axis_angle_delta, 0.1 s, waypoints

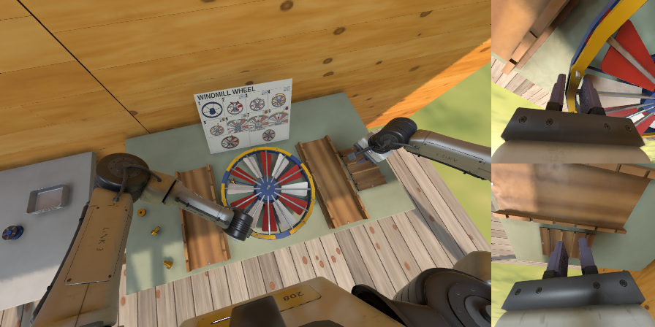R 356 -508 193, 0 1 -100, 95 32 0, 22. L 231 2 83, -1 0 -100, 62 -78 -1, 26. Base. Head -15 69. Camera 214 -14 800, 35 -9 -93, -26 -97 0

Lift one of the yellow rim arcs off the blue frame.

right position: 0.0 0.0 0.0
left position: 0.0 0.0 0.1; rotation: 0.47 -0.84 0.28 0.9; gripper: 0.0
base: -0.1 0.0 0.0
head: 0.4 -0.5
